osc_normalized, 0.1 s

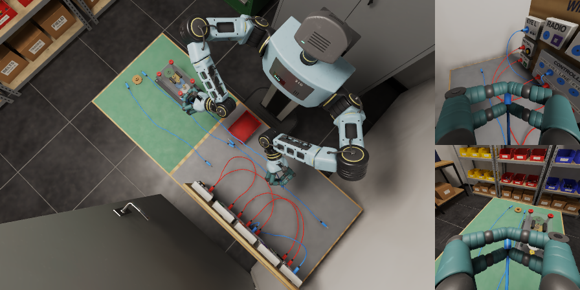R 458 -293 1110, 33 -82 -47, -93 -38 0, 0, tips 19 -5 106, 19 4 107, -19 9 109, -19 -9 109. L 443 275 1110, 38 79 -47, 90 -43 1, 0, tips 19 5 108, 19 -5 108, -19 -9 109, -19 9 109. Base. Camera 626 69 2213, -11 -10 -99, -68 73 0

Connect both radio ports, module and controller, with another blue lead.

[-0.002, 0.013, 0.044, -0.004, -0.005, 0.038, 1.00, 0.000, 0.000, 0.000, 0.000, 0.000, 0.000, 0.000, 0.000, 0.000, 0.000, 0.000, 0.000, 0.013, -0.002, 0.043, -0.003, -0.005, -0.024, 1.00, 0.000, 0.000, 0.000, 0.000, 0.007, -0.007, 0.000, 0.006, -0.006, 0.000, -0.007, -0.006, 0.000, 0.000, 0.000]
